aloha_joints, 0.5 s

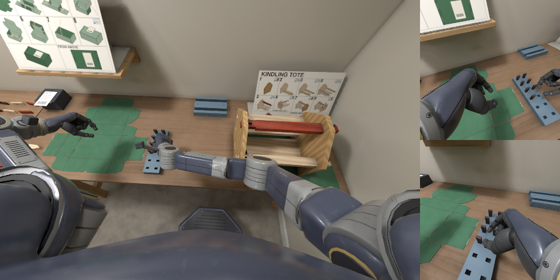R joints -27 40 -65 59 -7 -47 112, 415 293 956, 0 60 -80, 100 0 0, 8, tips 15 30 124, 16 63 125, 7 43 74, -10 40 66, -21 39 59. L joints 76 45 -25 63 64 -97 -34, 415 515 1071, 0 -50 -87, -100 0 0, 9, tips 15 -30 125, 15 -63 126, 6 -44 75, -10 -40 66, -22 -39 60. Torso joints 760. Base. Head 4 60. Camera 100 7 1604, 50 3 -87, 6 -100 0
[1.319, 0.781, -0.437, 1.093, 1.125, -1.690, -0.590, 0.09, 0.015, -0.030, 0.125, 0.015, -0.063, 0.126, 0.006, -0.044, 0.075, -0.010, -0.040, 0.066, -0.022, -0.039, 0.060, -0.474, 0.702, -1.138, 1.031, -0.119, -0.823, 1.958, 0.08, 0.015, 0.030, 0.124, 0.016, 0.063, 0.125, 0.007, 0.043, 0.074, -0.010, 0.040, 0.066, -0.021, 0.039, 0.059, 0.760, 0.000, 0.000, 0.000, 0.061, 1.048]

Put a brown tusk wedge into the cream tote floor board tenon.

[1.320, 0.781, -0.437, 1.093, 1.125, -1.690, -0.590, 0.09, 0.015, -0.030, 0.125, 0.015, -0.064, 0.126, 0.006, -0.043, 0.075, -0.010, -0.040, 0.067, -0.021, -0.039, 0.060, -0.593, 0.740, -1.106, 0.859, -0.143, -0.746, 2.039, 0.08, 0.015, 0.031, 0.124, 0.016, 0.063, 0.125, 0.006, 0.044, 0.074, -0.010, 0.041, 0.066, -0.021, 0.039, 0.059, 0.760, 0.000, 0.000, 0.000, 0.058, 1.047]
